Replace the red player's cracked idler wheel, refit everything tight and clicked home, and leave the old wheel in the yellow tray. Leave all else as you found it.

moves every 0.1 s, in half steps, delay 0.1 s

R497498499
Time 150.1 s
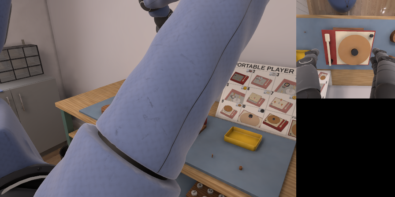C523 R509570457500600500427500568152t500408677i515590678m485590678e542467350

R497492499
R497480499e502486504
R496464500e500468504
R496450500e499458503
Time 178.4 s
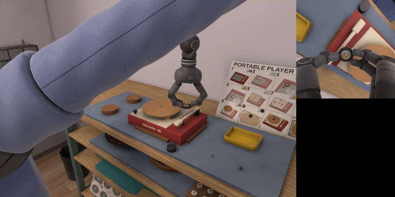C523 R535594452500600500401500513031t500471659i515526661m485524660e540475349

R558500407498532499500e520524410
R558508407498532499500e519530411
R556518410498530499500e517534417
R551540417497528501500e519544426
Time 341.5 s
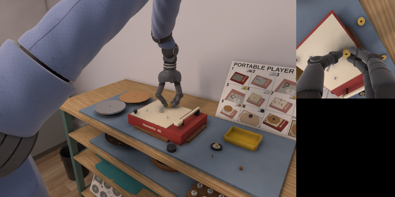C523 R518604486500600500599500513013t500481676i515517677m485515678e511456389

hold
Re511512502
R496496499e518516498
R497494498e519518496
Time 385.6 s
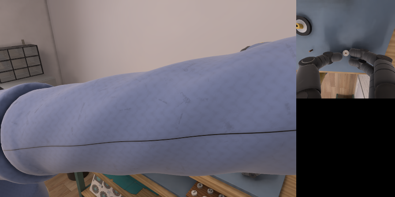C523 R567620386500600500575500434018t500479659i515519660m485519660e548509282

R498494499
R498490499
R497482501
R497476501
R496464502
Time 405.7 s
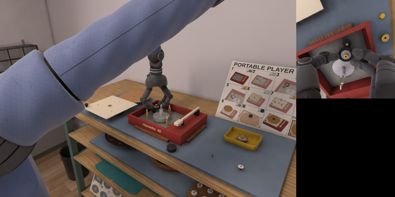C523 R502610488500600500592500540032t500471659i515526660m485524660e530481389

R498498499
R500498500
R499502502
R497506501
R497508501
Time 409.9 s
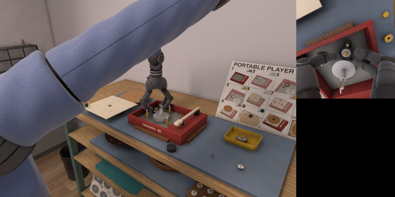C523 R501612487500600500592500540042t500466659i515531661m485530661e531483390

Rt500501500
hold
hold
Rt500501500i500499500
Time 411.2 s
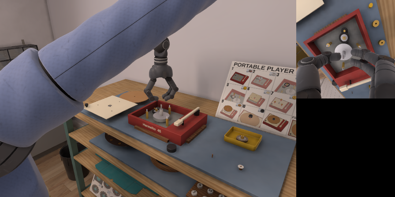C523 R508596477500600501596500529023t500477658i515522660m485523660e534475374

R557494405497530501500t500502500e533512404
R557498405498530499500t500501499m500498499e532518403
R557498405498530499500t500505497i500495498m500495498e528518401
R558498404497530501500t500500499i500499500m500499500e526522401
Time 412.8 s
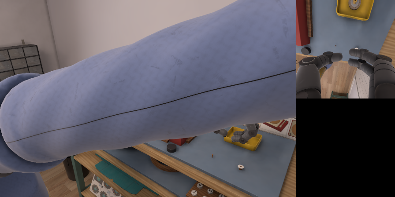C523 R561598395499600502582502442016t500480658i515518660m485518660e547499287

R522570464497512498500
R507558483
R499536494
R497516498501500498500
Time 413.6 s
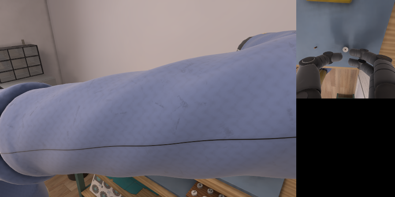C523 R567614385500600501575501434016t500480658i515518660m485518660e547509280

hold
hold
hold
R496506502
R496516502
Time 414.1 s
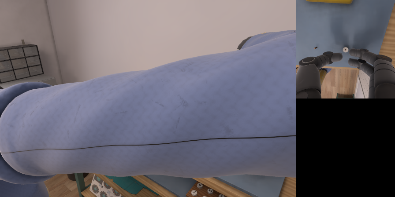C523 R567614386500600501575501434016t500480658i515518660m485518660e548508280

R496520502
R497518501
R497512501
R497508498
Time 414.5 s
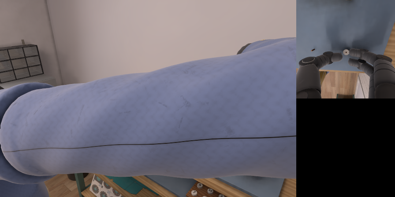C523 R567619386500600500575500434016t500480658i515518660m485518660e548510281

R496504499
hold
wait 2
R498496499t500505500i500495500m500495500
hold
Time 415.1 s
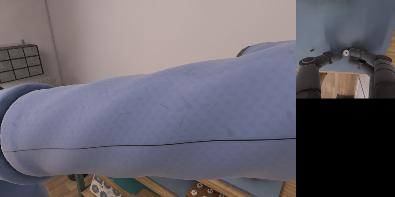C523 R567620386500600501575500434016t500480658i515518660m485518660e548511281

Rt500505500i500495500
Rt500504500i500495500m500495500
Rt500503500i500501500m500495500
Rt500498500i500501500
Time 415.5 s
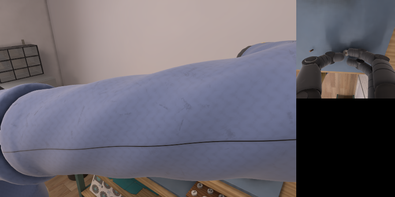C523 R567620386500600501575501434005t500486658i515513660m485513660e548511281

Rm500495500
Rt500501499i500497499m500500499
hold
hold
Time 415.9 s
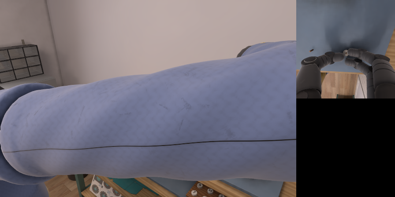C523 R567620386500600501575501434004t500485658i515514660m485508660e548511281

Rm500501500
hold
hold
R497494501
R497490501t500501500e499494502
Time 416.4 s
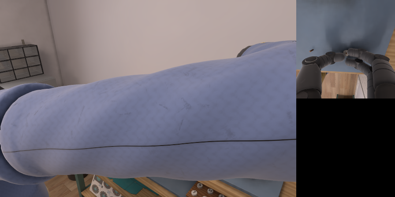C523 R567620386500600501575500434003t500486658i515514660m485510659e548511281

R497486501
R497484501
R497480501
R497474501
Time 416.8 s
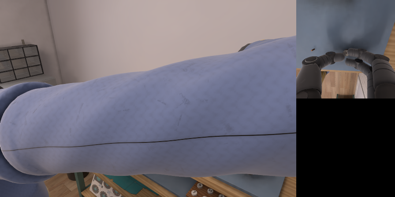C523 R567618386500600501575500434003t500486658i515514660m485510659e548509281

R497460501
R494446506500498500500
R484430520500492500500e494466516
R473418540498486499500
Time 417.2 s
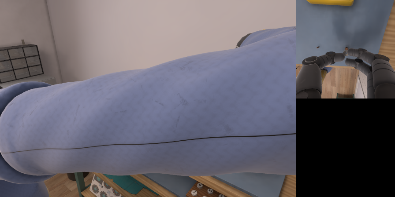C523 R567611386500600501576501434003t500486658i515514660m485510659e547507280

R459428561498480499500
R447448578499476502500
R441470588499472502500e506452581
R440482592500470500500e503454584
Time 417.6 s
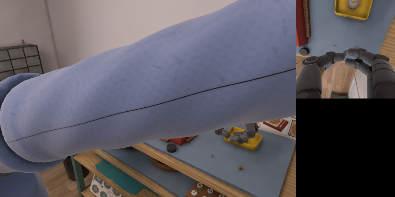C523 R559597399500600500584500446003t500486658i515514660m485510659e547496292

R437490593500470500500e503462589
R437496593502470501500e502470590
R437498593502470501500e501476588
R439496591502470501500t500502499i500496498e497478590
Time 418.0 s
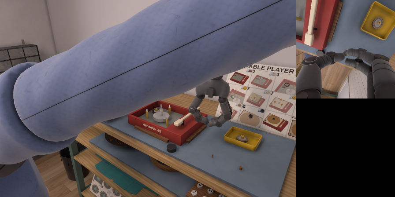C523 R546595419500600499594500466003t500486658i515514660m485510659e547485312

R439496591502470501500e495480593
R439496594502470501500e491482595
R439498594502470501500e488486596
R437498593503470499500e485488594
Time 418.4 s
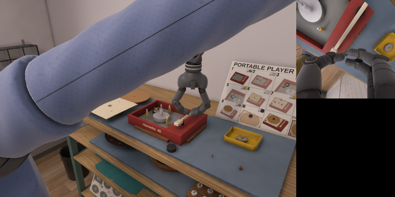C523 R533595439500600499599500488003t500486658i515514660m485510659e545479334

R437496593503470499500e481488596
R439496591502470501500e477492595
R440496592502470501500e474494596
R440500592502470501500e471496594
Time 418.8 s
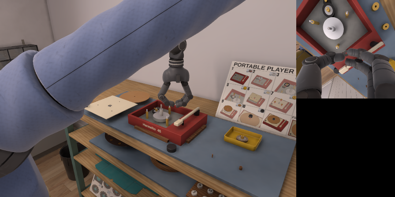C523 R520595459500600499599500511003t500486658i515514660m485510659e539475356

R439506594503470499500t500501500
R442518586501472498500i500497499
R450538570501476498500
R463556552502482501500i500496498
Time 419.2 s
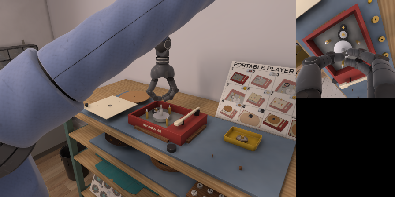C523 R507597479500600499595500532003t500486658i515514660m485510659e531475378

R481556528502490501500t500502499i500497498m500499500
R493544510
R496524499
hold
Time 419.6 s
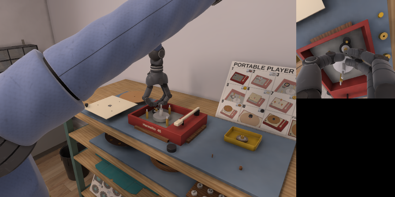C523 R502608487500600499591501541003t500486658i515514661m485509659e530481388

Ri500497499m500501501
hold
hold
hold
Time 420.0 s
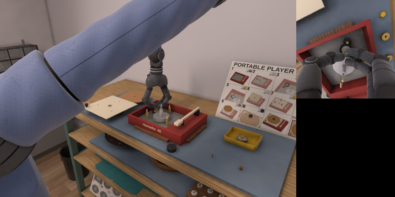C523 R502609486500600500591500541002t500487658i515514661m485509659e531482388

R498498499
R499498497
hold
hold
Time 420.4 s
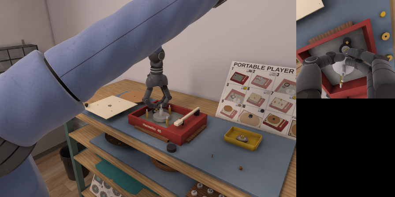C523 R502610486500600500591500541002t500487658i515514661m485509660e531482388

hold
R497498501
R496502499
R497504498
R497504498
R498502499
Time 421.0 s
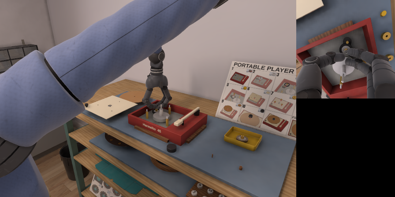C523 R502610486500600500591500541002t500487658i515514661m485509660e531482388

R497502501
hold
R497500501
hold
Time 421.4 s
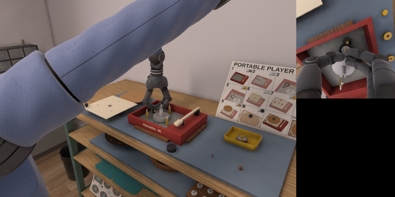C523 R502611486500600500591500541002t500487658i515514661m485510660e531483388

R496498499
R497498498
hold
R500498500
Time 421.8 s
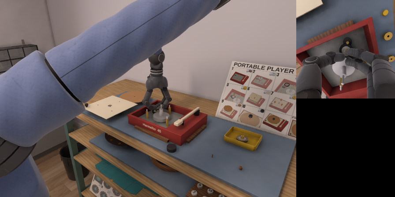C523 R502612486500600500591500541002t500487658i515514661m485510660e531483388

hold
R497502501
R496506499
R496506499
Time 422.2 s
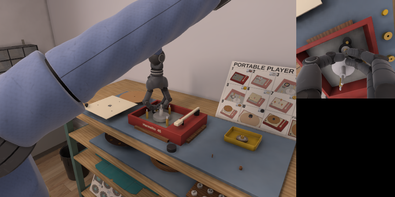C523 R502612486500600500591500541002t500487658i515513661m485510660e531483388

Rm500499500
hold
hold
R498496499
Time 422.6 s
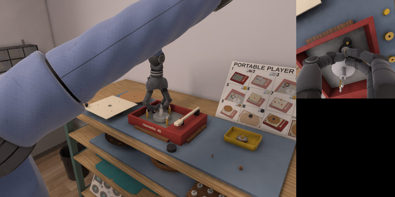C523 R502613486500600500591500540000t500488658i515512660m485509660e532484389

R498494499t500501500i500498500
R497492501
R497492501t500501500
R497490501t500501500m500499500
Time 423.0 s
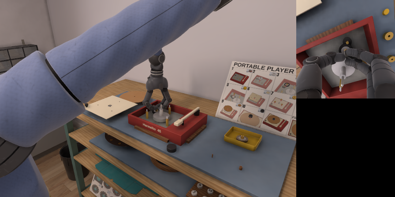C523 R502612486500600500591500541000t500488658i515511660m485509660e531483388

R498490499
R497486498i500499500
R496484499
R497488501
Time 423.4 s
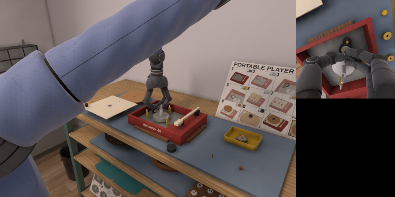C523 R502611486500600500591500541000t500489658i515510660m485508660e531482388

Rt500501500
hold
Rm500499500
R496494499i500499500
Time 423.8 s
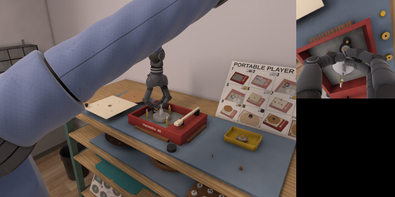C523 R502610486500600500591500541000t500490658i515509660m485508660e531482388

R497478498
R501462496
R508446484500506500500e500474471
R521438468500514500500e505470453
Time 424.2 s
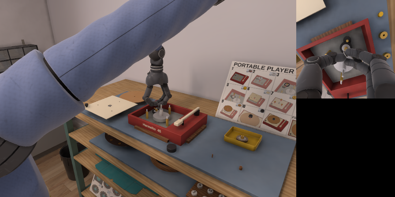C523 R503606485500600500591500541000t500490657i515508660m485507660e531480386

R536448447500522500500e518480435
R549466431500530500500
R554482423500532500500
R557492423498534499500
